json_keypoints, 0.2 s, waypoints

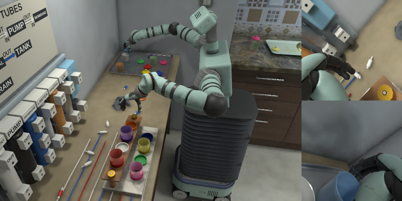R 698 -467 910, 12 -12 -99, 70 -70 17, 47, tips 13 9 105, 20 69 106, 5 68 105. L 439 399 1013, 0 0 -100, -100 4 0, 64, tips 13 -1 105, 20 -77 105, 5 -78 105. Base. Camera 183 1280 1727, 15 -80 -59, -98 -18 0
{"right": {"points": [683.4, -452.2, 1028.4, 674.5, -443.6, 904.4, 721.0, -489.9, 915.8], "thumb": [12.7, 9.0, 104.6], "index": [20.1, 68.6, 105.5], "middle": [5.3, 67.9, 105.3]}, "left": {"points": [438.8, 399.8, 1132.5, 397.1, 401.2, 1012.4, 480.9, 397.7, 1012.6], "thumb": [13.2, -0.9, 104.5], "index": [19.8, -77.2, 105.2], "middle": [4.9, -77.6, 105.3]}, "base": [0.0, 0.0, 0.000]}

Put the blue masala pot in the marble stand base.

{"right": {"points": [682.7, -451.0, 1043.1, 678.9, -447.6, 920.5, 715.1, -483.6, 929.3], "thumb": [12.7, 19.7, 103.8], "index": [19.6, 62.8, 105.1], "middle": [5.3, 60.9, 104.2]}, "left": {"points": [438.2, 399.7, 1142.4, 396.2, 401.1, 1022.3, 480.6, 397.5, 1022.4], "thumb": [13.3, -0.5, 104.5], "index": [19.8, -77.2, 105.1], "middle": [4.9, -77.7, 105.3]}}
